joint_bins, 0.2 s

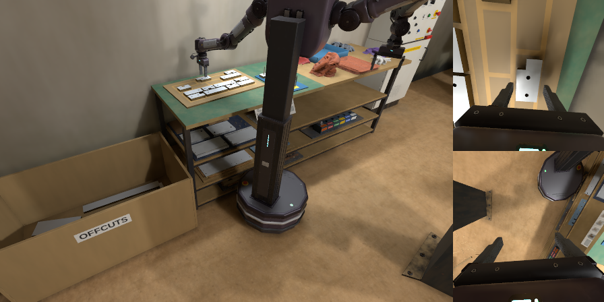R joints 14 119 -30 131 -61 13 123, 301 -411 1138, 0 0 -100, 0 100 0, 110. L joints -1 43 73 37 -48 -73 -53, 183 754 902, 0 0 -100, 38 93 0, 63. Torso joints 911. Base. Camera -1300 -498 1635, 65 46 -61, 57 -82 0

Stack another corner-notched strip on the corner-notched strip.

128 128 128 128 128 128 128 255 128 129 127 127 129 129 127 146 128 128 128 128
